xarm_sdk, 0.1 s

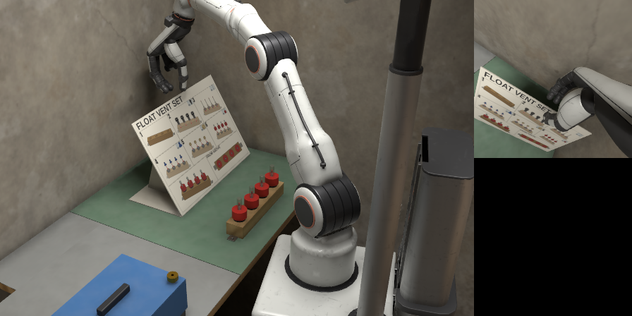R 584 -446 301, -25 6 -96, 94 -23 -26, 36, tips 21 38 176, 34 95 178, 9 95 178, -14 57 94, -31 56 85. Base. Camera -31 1046 959, 24 -84 -49, -96 -27 -1
arm.set_servo_cartesian([583.8, -445.9, 301.0, -164.8, -0.1, 76.2])
arm.set_gripper_position(224)
arm.move_thumb(21.3, 37.8, 176.4)
arm.move_index(34.0, 94.8, 178.1)
arm.move_middle(8.6, 95.2, 177.6)
arm.move_ring(-14.2, 57.4, 93.8)
arm.move_little(-30.6, 55.5, 84.6)
base.move(0.0, 0.0, 0.0)

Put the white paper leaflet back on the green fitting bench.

arm.set_servo_cartesian([571.6, -442.8, 330.6, -164.8, -0.2, 76.2])
arm.set_gripper_position(289)
arm.move_thumb(21.3, 30.8, 176.4)
arm.move_index(34.0, 101.8, 178.0)
arm.move_middle(8.6, 102.2, 177.6)
arm.move_ring(-14.5, 57.8, 92.9)
arm.move_little(-29.7, 54.9, 84.1)
base.move(-0.2, 0.0, 0.0)
